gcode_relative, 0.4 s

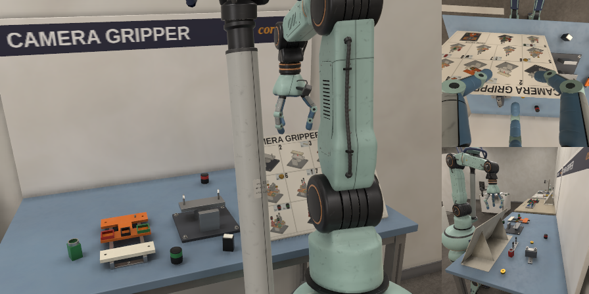R 324 -60 304, 0 -2 -100, 46 89 -1, 79, tips 0 -52 147, 39 22 146, -39 22 146. Base. Camera -625 420 574, 92 -26 -30, -29 -96 -4

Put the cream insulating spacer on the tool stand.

G91 G1 X-7.0 Y93.5 Z-1.3 A0.2 B0.1 C-11.5 S79.8
M100 (thumb) 0.0 -5.8 0.2
M100 (index) 16.8 9.3 2.9
M100 (middle) -16.8 9.3 2.9
